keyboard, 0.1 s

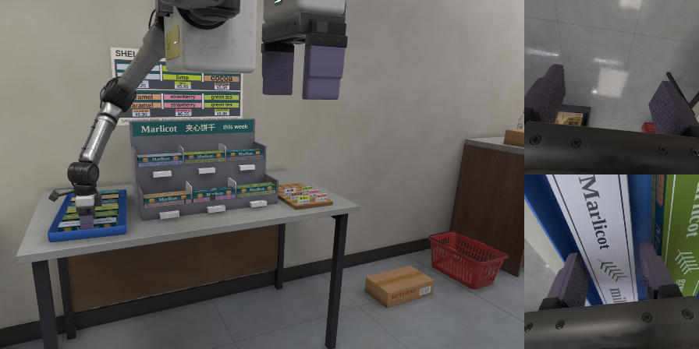R -584 486 1149, 0 100 -1, -33 0 95, 58. L 40 5 421, 0 100 0, -38 0 92, 94. Base. Camera 529, 1 25 97, 100 -3 0

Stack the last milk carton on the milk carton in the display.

R> x19
